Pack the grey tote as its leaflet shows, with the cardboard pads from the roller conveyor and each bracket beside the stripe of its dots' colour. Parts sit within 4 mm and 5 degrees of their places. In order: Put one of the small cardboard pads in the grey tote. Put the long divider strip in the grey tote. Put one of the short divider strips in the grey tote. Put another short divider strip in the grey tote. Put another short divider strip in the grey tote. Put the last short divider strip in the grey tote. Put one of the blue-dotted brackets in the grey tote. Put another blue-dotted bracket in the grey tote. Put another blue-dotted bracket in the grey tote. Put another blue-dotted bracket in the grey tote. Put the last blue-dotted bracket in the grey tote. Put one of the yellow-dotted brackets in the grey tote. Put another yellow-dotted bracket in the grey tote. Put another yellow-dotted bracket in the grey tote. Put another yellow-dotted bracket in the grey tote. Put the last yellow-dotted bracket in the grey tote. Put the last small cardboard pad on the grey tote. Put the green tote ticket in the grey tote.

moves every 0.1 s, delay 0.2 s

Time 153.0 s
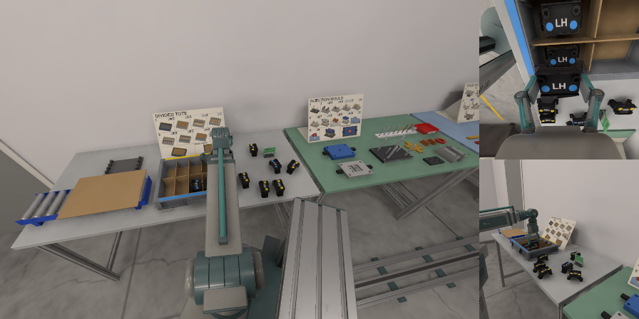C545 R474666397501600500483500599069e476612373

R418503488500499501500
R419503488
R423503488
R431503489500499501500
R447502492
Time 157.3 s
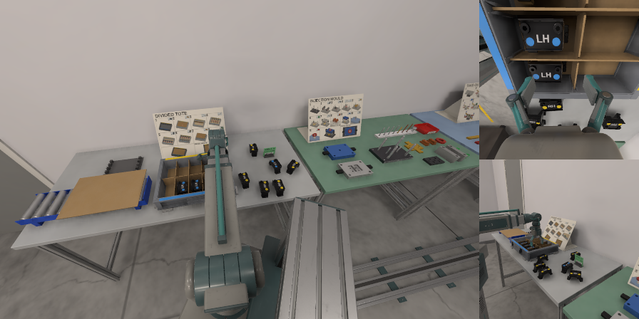C545 R480674409499600499476500597084e483619384

R578501527
R577502527501497498500
R577502527
R578502527500498499500
R578501527500498499500
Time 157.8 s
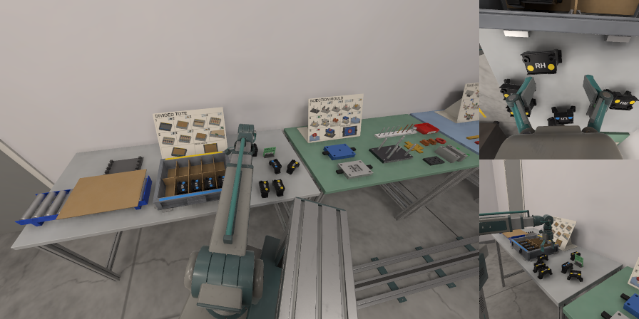C545 R513675420499600500472500596084e509619395

R577502527500498499500
R572502525500498499500
R564502522500498499500
R549501517
R534501512
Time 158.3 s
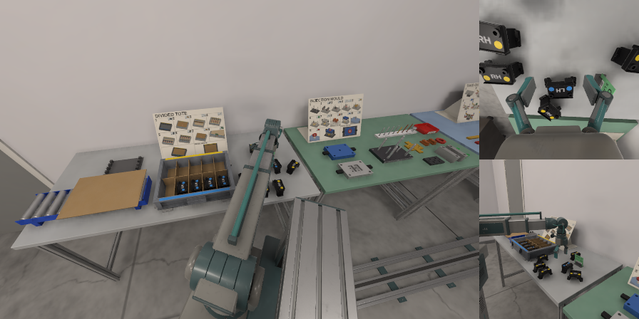C545 R545675430499600499470500595084e536619407

R518500506
hold
hold
hold
R500504500
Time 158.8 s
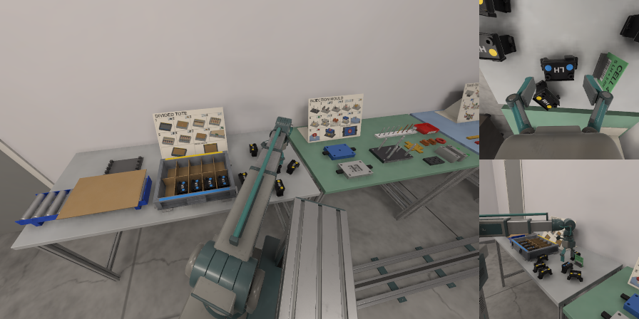C545 R554676433500600500469500595084e544620410

R500508501
R500516500500499500500
R500523500
R500527500
R500528500
R500523500501500500500
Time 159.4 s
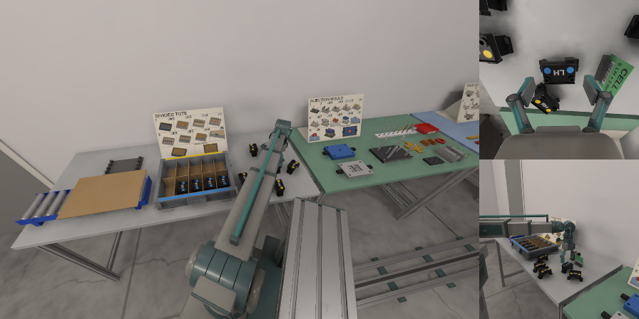C545 R554681433500600499468501595084e544625410

R500516500
R500509500
hold
hold
R500500500500500500474
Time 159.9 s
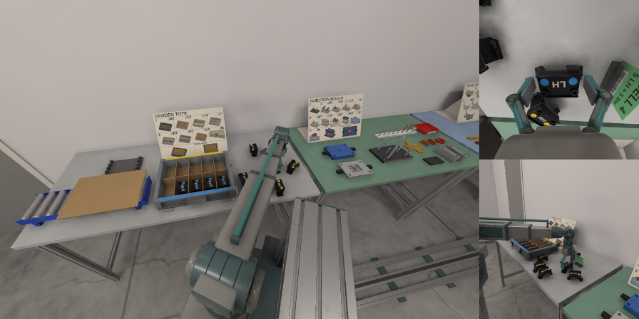C545 R554689433500600500468500595084e544631410

hold
hold
hold
hold
R500500500
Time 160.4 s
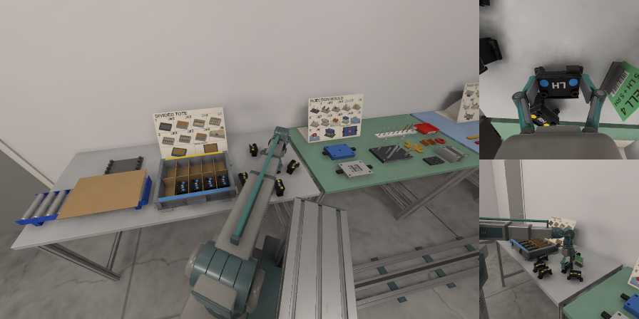C545 R554689433500600500468500595070e544631410

hold
hold
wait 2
R500493500
R500483500
R500467500
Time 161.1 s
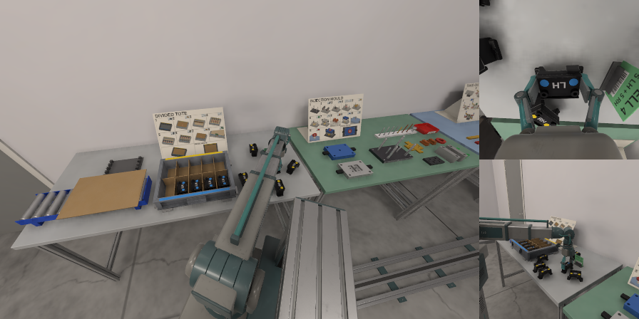C545 R554689433500600500468500595069e544631410

R499455499
R495453498500502500500
R488460496500505500500
R475473492500514500500
R463484488500522500500
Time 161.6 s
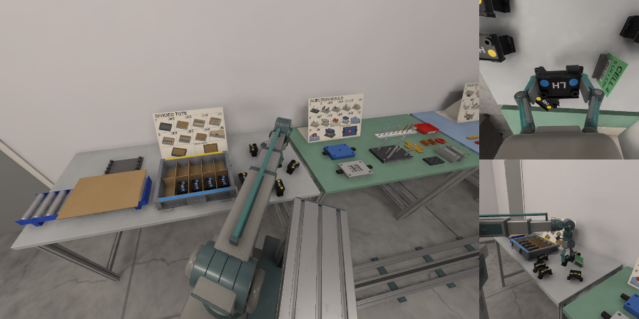C545 R552673433500600500470500595069e543617409

R451492484499531501500
R444495481500536501500
R440496480500539501500
R439496480500539500500
R439496480500539500500
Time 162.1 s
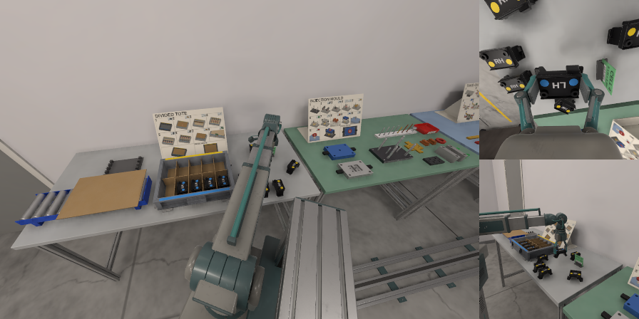C545 R535668427500600500507500600069e530613404

R439496480500540501500
R439496480500540501500
R439497480500540501500
R439497480500540501500
R439498480500540501500
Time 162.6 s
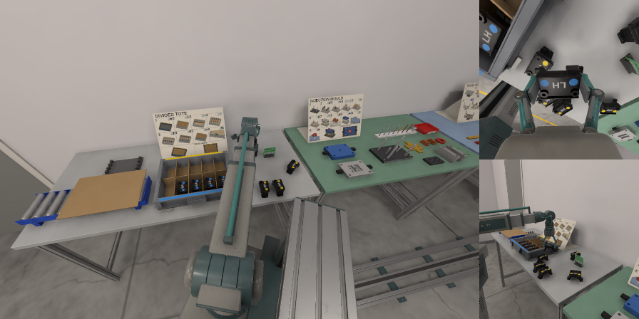C545 R506666418500600500565499576069e503612393

R439498480500540501500
R439498480499540501500
R439499480499540501500
R439499480500539501500
R439500480500539501500
